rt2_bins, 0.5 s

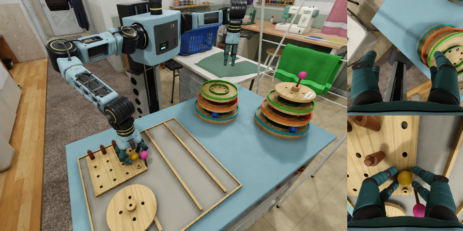R 355 -529 39, 0 0 -100, 36 93 0, 28, tips 19 -23 131, 19 22 131, -19 23 131, -19 -22 131. L 425 136 223, 0 0 -100, 41 -91 0, 112, tips 19 66 131, 19 -66 131, -19 -66 131, -19 66 131. Base. Camera 728 -740 555, -48 61 -63, 80 60 -3

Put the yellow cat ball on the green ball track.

0 128 128 128 128 128 128 233 128 132 128 128 123 128 128 123 128 128 133 128 128 128 128 128 128 128 0 128 128 128 128 128 128 128 128 128 128 128 128 128 128 128
